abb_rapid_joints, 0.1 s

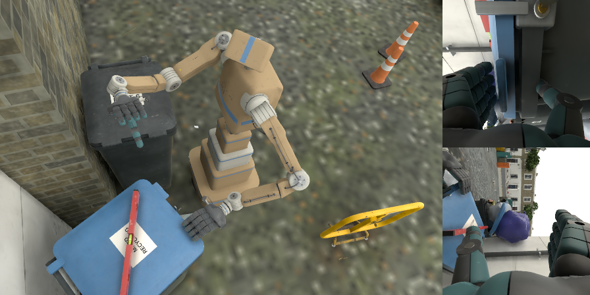R joints 71 0 58 96 -74 -56, 610 219 1378, -13 99 5, 1 -5 100, 156, tips 0 -96 181, 43 93 184, 14 93 184, -14 93 184, -43 93 184. L joints -29 59 108 116 29 -57, 473 612 1009, 95 31 -5, -5 -2 -100, 86, tips 0 51 180, 43 -61 183, 14 -61 183, -14 -61 183, -43 -61 183. Torso joints 566. Camera 608 943 2499, -25 -43 -87, -94 32 11
T_ROB_R: MoveAbsJ [70.9,-0.2,58.0,96.3,-74.2,-56.0], vmax, fine, tool0;
T_ROB_R: g_MoveTo 156.4;
T_ROB_R: Set_thumb [0.0,-96.5,180.6];
T_ROB_R: Set_index [42.7,93.0,183.6];
T_ROB_R: Set_middle [14.2,93.0,183.6];
T_ROB_R: Set_ring [-14.2,93.0,183.6];
T_ROB_R: Set_little [-42.7,93.0,183.6];
T_ROB_L: MoveAbsJ [-28.6,58.6,108.0,116.0,29.4,-56.7], vmax, fine, tool0;
T_ROB_L: g_MoveTo 86.5;
T_ROB_L: Set_thumb [0.0,51.4,179.7];
T_ROB_L: Set_index [42.7,-60.9,183.5];
T_ROB_L: Set_middle [14.2,-60.9,183.5];
T_ROB_L: Set_ring [-14.2,-60.9,183.5];
T_ROB_L: Set_little [-42.7,-60.9,183.5];
Set_torso [566.3];

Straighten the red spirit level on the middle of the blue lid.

T_ROB_R: MoveAbsJ [70.7,-0.2,58.6,96.2,-74.3,-55.8], vmax, fine, tool0;
T_ROB_R: Set_thumb [0.0,-97.5,180.1];
T_ROB_R: Set_index [42.7,92.8,183.7];
T_ROB_R: Set_middle [14.2,92.8,183.7];
T_ROB_R: Set_ring [-14.2,92.8,183.7];
T_ROB_R: Set_little [-42.7,92.8,183.7];
T_ROB_L: MoveAbsJ [-29.0,61.5,109.5,118.2,31.4,-56.7], vmax, fine, tool0;
T_ROB_L: g_MoveTo 71.8;
T_ROB_L: Set_thumb [0.0,26.7,175.7];
T_ROB_L: Set_index [42.7,-50.3,183.5];
T_ROB_L: Set_middle [14.2,-50.3,183.5];
T_ROB_L: Set_ring [-14.2,-50.3,183.5];
T_ROB_L: Set_little [-42.7,-50.3,183.5];
